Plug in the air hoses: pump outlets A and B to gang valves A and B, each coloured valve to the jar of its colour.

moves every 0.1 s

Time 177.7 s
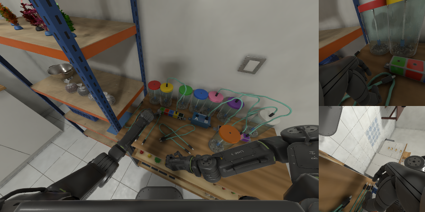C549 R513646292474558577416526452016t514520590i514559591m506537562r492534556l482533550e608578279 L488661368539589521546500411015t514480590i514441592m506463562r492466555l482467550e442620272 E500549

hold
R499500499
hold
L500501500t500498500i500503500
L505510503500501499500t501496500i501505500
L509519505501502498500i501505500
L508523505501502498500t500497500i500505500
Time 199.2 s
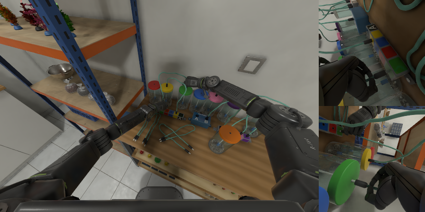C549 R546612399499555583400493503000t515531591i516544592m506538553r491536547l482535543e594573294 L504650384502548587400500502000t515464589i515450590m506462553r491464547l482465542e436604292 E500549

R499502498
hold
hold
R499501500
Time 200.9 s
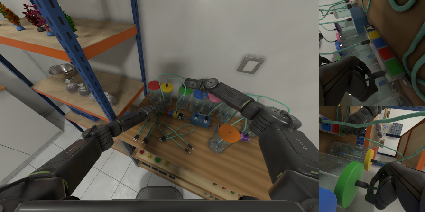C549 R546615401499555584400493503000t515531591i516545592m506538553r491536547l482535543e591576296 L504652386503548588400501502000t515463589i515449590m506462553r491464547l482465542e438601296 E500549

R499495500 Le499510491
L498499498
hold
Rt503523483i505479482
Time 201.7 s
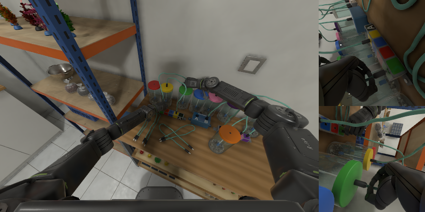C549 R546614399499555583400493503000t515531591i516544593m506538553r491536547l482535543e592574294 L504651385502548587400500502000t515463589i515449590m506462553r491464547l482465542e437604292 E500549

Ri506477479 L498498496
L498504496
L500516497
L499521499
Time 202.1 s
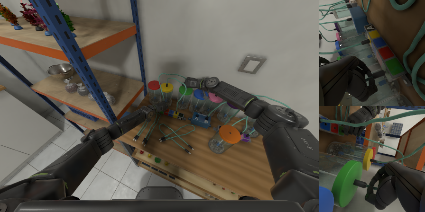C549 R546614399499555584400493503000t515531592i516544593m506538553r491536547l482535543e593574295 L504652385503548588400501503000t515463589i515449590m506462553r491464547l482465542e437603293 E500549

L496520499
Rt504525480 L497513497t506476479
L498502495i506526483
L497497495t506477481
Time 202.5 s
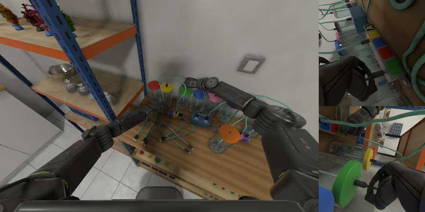C549 R546614400499555584400493503000t515531592i516544593m506538553r491536547l482535543e592575296 L504652386503548588400501502000t515462588i515448589m506462553r491464547l482465542e438601296 E500549

R499499500500500500500 L496497495t506477480
Li506526482
L498499497t505478481i506525483
R499498498
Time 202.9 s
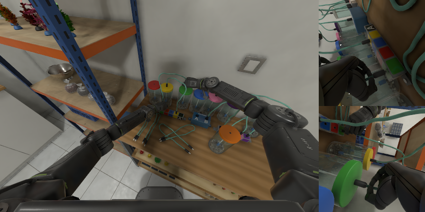C549 R546614399499555584400493503000t515531592i516545593m506538553r491536547l482535543e592574295 L503651385502549587400500502000t515462588i515448589m506462553r491464547l482465542e437604292 E500549

Lt505477480i506526482
L500502497
L501512497
L500522498
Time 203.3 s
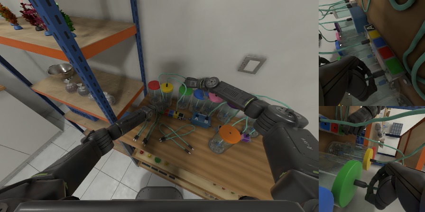C549 R546614399499555584400493503000t515531592i516544593m506538553r491536547l482535543e593574295 L504652385503548588400501503000t514462588i515448589m506462553r491464547l482465542e437604292 E500549

L496523500t506477480
L494520498
L497509496
L498498494t506478482i506527484
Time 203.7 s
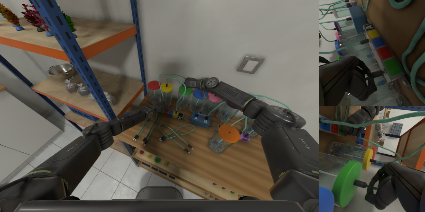C549 R546614400499555584400493503000t515531592i516544593m506538553r491536547l482535543e592575296 L504653387503548587400502502000t514461588i515447589m506462553r491464547l482465542e438599298 E500549

L496495495
L494496496t506478480i506527482
hold
hold
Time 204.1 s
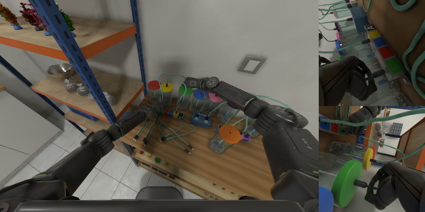C549 R546614399499555584400493503000t515531592i516545593m506538553r491536547l482535543e592574295 L503651385502549587400501502000t514461588i515448589m506462553r491464547l482465542e437605291 E500549

hold
hold
L501509498
L504517497
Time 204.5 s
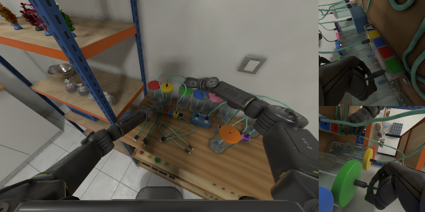C549 R546614399499555584400493503000t515531592i516544593m506538553r491536547l482535543e593574295 L504652385503548588400501503000t514461588i515448589m506462553r491464547l482465542e437605291 E500549

L500522499
L495521499
L494519497
R500500502 L497510495t506479482i506527484
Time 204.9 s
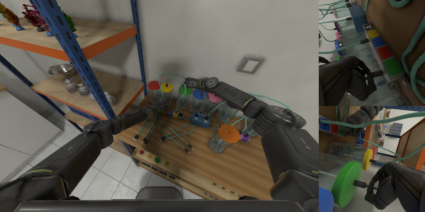C549 R546614400499554584400493503000t515531592i516544593m506538553r491536547l482535543e592575296 L504653387503547588400502502000t514460587i515447588m506462553r491464547l482465542e439597299 E500549

L497502494
L495496495e499529475
L494496496i506527483
L495498497t506479481
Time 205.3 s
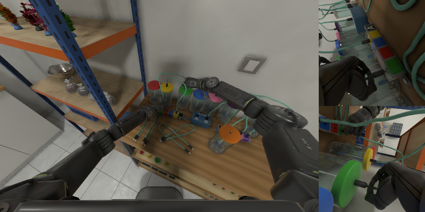C549 R546614399499555584400493503000t515531592i516545593m506538553r491536547l482535543e592574295 L504651385503549587400501503000t514461588i515447589m506462553r491464547l482465542e438605291 E500549

Rt503521484i505480483m500500499
Rt502517489i504484488m500500498r500501499l500500499
Rt502514492i503487491
Rt502517489i504484488m499500500
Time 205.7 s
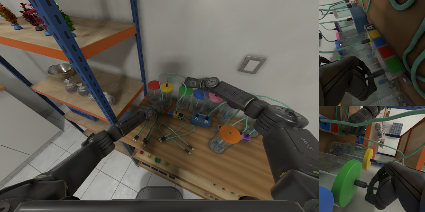C549 R546614399499555584400493503000t515531592i516545593m506538551r491536546l481535542e593574294 L503651385502549587400501502000t514461588i515447589m506462553r491464547l482465542e438606290 E500549

Rt502519487i504482486
Rt503522485i505480484m500500501r500500501l500500501
Rt504524482i506478481 L499503497
Rt504525480i506477479 L499507498
L502511497500501500500
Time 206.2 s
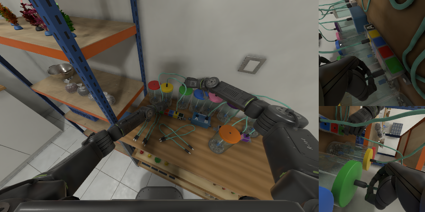C549 R546614399499555584400493503000t515531592i516544593m506538552r491536547l481535543e593574295 L503652385503548588400501503000t514461588i515447589m506462553r491464547l482465542e438606291 E500549

L503514497e501477520
L497517498500499501500e501474522
L493519499e503479517
L492519498
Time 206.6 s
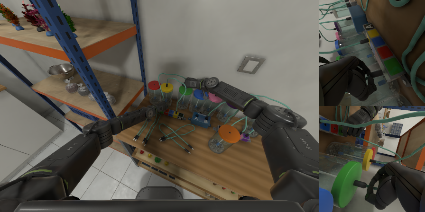C549 R546614400499555584400493503000t515531592i516544593m506538552r491536547l481535543e592575296 L504653387503547588400502502000t514460587i515447588m506462553r491464547l482465542e438598299 E500549

Rt504525480 Lt506479482i506527484
L495517496t506479483
Li506527485
hold
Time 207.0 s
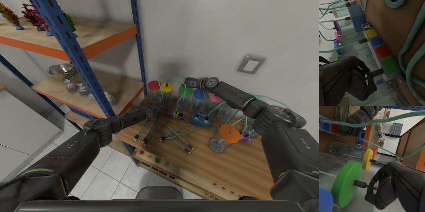C549 R546614400499555584400493503000t515531592i516544593m506538552r491536547l481535543e592575296 L503654387503548588400502502000t514460586i515447588m506462553r491464547l482465542e439596300 E500549

hold
hold
L500507495500501502500e500516488
L500501494e500529478
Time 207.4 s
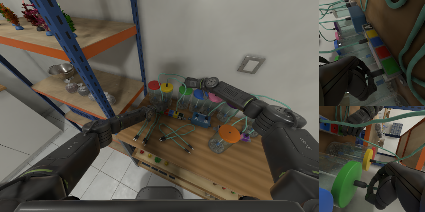C549 R546614400499555584400493503000t515531592i516544593m506538552r491536547l481535543e592575296 L504653387503549587400502503000t514461587i515447588m506462553r491464547l482465542e438597299 E500549

L499497494500500502500e501531475
L498495496i506527484e503524480
L497496497t506478481i506527483e502513488
Rt504524482i506478481 Le502506495
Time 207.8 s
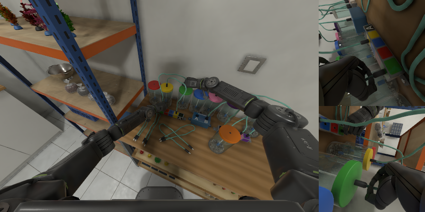C549 R546614399499555584400493503000t515531592i516545593m506538552r491536547l481535543e592574295 L503652385503549587400501503000t514461588i515448590m506462553r491464547l482465542e438605291 E500549

Rt503520486i505481485r500500499l501500499 Lt506478480i506527482
Rt502515490i503485489m500500499
Rt502514492i503487491 Lt505481484i505524485r500499499
Lt504484488i504521489m500499498
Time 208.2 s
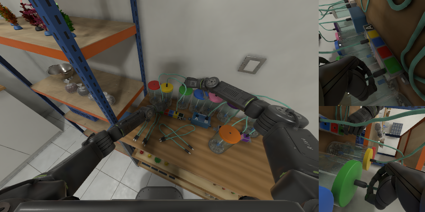C549 R546614399499555584400493503000t515531592i516544593m506538552r491536546l482535542e593574294 L503652385502548587400500502000t514462588i515448590m506462553r491464547l482465542e438606290 E500549

Rm500500501 Lt503488492i503517493r500499498l500499499
Rl500500501 Lm500500499r500500499
Rt501513492i502488491r500500501 Lt503489492i503515493m500500501r500500501l500500501
Rt500504496i501498496m500499504r500500503l501498502 L499499498t501498497i501507497m500501504r500500503l501502503
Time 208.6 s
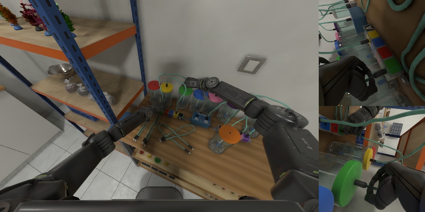C549 R546614399499555584400493503000t515531592i516545593m506538553r491536547l481535543e592574294 L503652385502548587400500502000t514463589i515449590m506462552r491464547l481464542e438606290 E500549

Rt500494499i499509498m500499507r500498506l501497504 Lt500511501i500496500m500501506r500503506l501503504
Rt499489500i498514499m500499509l501498506 Lt500516502i499491501m500501509r500503508l501502506
Rt499487501i497514500 Lt500517503i499490502
Rt499493500i498507501r500500503 Lt500509501i499494501m500500505
